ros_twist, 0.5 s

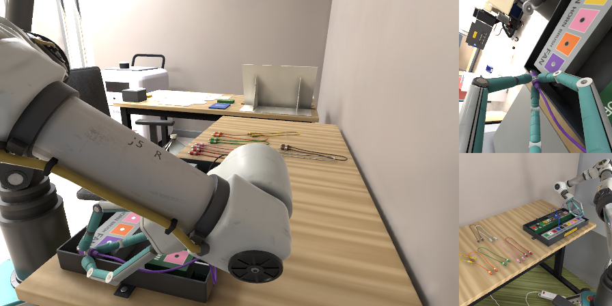R 160 -494 47, -63 56 -53, 40 -35 -85, 10, tips 0 -13 199, 11 4 199, -8 4 199. Base. Camera 187 -887 346, 44 82 -36, 89 -46 2

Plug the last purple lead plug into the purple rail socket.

twist: {linear: {x: 0.005, y: 0.006, z: 0.089}, angular: {x: -0.33, y: 0.11, z: -0.17}}
gripper: {position: 0.010}
thumb: {thumb_x: 0.000, thumb_y: 0.024, thumb_z: -0.010}
index: {index_x: -0.032, index_y: -0.021, index_z: -0.017}
middle: {middle_x: 0.030, middle_y: -0.019, middle_z: -0.015}
cmd_vel: {linear: {x: 0.000, y: 0.000}, angular: {z: 0.000}}
